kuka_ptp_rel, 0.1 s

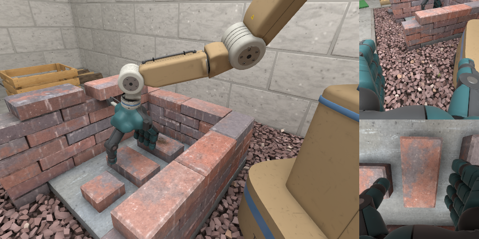R joints 33 26 64 19 -72 136, 582 -424 158, 10 -10 -99, -72 -69 0, 121, tips 0 -75 181, 43 72 183, 14 72 183, -14 72 183, -43 72 183. L joints -6 49 80 132 -70 -29, 377 356 323, 36 -87 -35, -93 -38 0, 156, tips 0 97 180, 43 -93 183, 14 -93 183, -14 -93 183, -43 -93 183. Torso joints 89. Camera 513 159 581, -16 -87 -47, -99 16 4

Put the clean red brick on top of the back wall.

R: GRIP(121.0)
